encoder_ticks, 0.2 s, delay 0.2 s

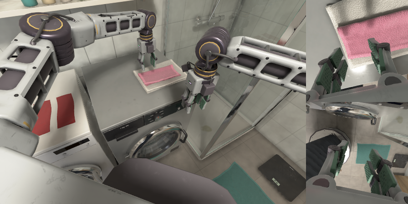R joints 91 30 -86 108 -88 94 -137, 479 -19 1017, 0 0 -100, 58 -81 0, 49. L joints 99 27 -112 54 108 -80 68, 747 259 967, 0 -1 -100, 70 -71 1, 58. Torso joints 338. Camera 103 25 1421, 63 20 -75, 30 -95 0
3084,2388,1071,3279,1048,3119,488,49,3179,2358,777,2660,3272,1133,2825,58,338

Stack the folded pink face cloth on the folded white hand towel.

3084,2387,1071,3278,1048,3119,488,49,3207,2303,815,2572,3275,1055,2802,60,338
